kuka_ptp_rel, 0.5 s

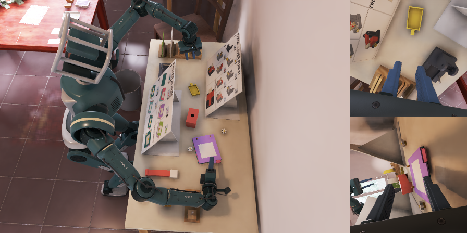R joints 64 49 -84 46 -11 77 -24, 567 -286 48, 21 95 -23, 3 -24 -97, 50. L joints 122 41 -111 91 104 -92 -36, 505 244 233, 9 13 -99, -98 -14 -11, 26. Torso joints 309. Base. Camera 335 -819 1354, 5 53 -85, 100 -7 2

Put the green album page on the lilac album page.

R: PTP_REL {A1 1.65, A2 1.35, A3 0.00, A4 0.58, A5 -0.34, A6 1.00, A7 1.61}
L: PTP_REL {A1 4.48, A2 18.37, A3 -4.32, A4 10.97, A5 -7.47, A6 -3.86, A7 -13.04}
